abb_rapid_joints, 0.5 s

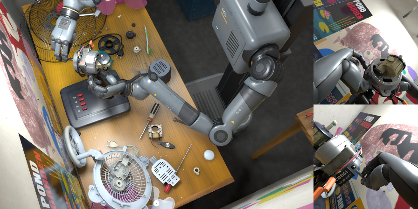R joints 82 50 -53 71 107 -43 -27, 766 -61 400, 36 37 -86, 46 73 50, 2, tips 16 37 123, 24 56 125, 6 55 124, -14 43 56. L joints 40 33 -40 103 119 44 2, 697 22 369, 61 -71 35, -63 -71 -33, 6, tips 18 -30 108, 25 -61 109, 6 -44 75, -13 -40 66. Torso joints 593. Base. Camera 675 587 1384, -16 -35 -93, -94 33 4
T_ROB_R: MoveAbsJ [81.5,49.5,-53.0,71.3,106.6,-42.8,-26.8], vmax, fine, tool0;
T_ROB_R: g_MoveTo 1.9;
T_ROB_R: Set_thumb [16.2,37.4,123.1];
T_ROB_R: Set_index [24.3,56.3,124.6];
T_ROB_R: Set_middle [5.6,55.3,124.1];
T_ROB_R: Set_ring [-13.6,43.1,56.1];
T_ROB_L: MoveAbsJ [39.8,33.5,-40.1,102.9,119.3,43.7,2.0], vmax, fine, tool0;
T_ROB_L: g_MoveTo 5.7;
T_ROB_L: Set_thumb [17.8,-29.9,107.7];
T_ROB_L: Set_index [25.2,-60.7,109.5];
T_ROB_L: Set_middle [5.6,-43.6,74.8];
T_ROB_L: Set_ring [-13.1,-40.4,66.5];
Set_torso [593.3];
Set_base [0.0,0.0,0.0];

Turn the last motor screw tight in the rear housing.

T_ROB_R: MoveAbsJ [81.5,49.5,-52.9,71.1,106.7,-42.9,-27.0], vmax, fine, tool0;
T_ROB_R: g_MoveTo 0.0;
T_ROB_R: Set_thumb [19.1,53.5,117.6];
T_ROB_R: Set_index [23.3,45.1,119.8];
T_ROB_R: Set_middle [5.6,50.3,121.8];
T_ROB_R: Set_ring [-13.4,42.7,56.5];
T_ROB_L: MoveAbsJ [39.9,33.2,-40.2,102.6,118.9,43.7,2.2], vmax, fine, tool0;
T_ROB_L: g_MoveTo 4.9;
T_ROB_L: Set_thumb [17.5,-30.1,108.2];
T_ROB_L: Set_index [25.2,-61.3,108.9];
T_ROB_L: Set_middle [5.6,-43.6,75.0];
T_ROB_L: Set_ring [-13.3,-40.7,66.3];
Set_base [-0.1,0.0,0.0];
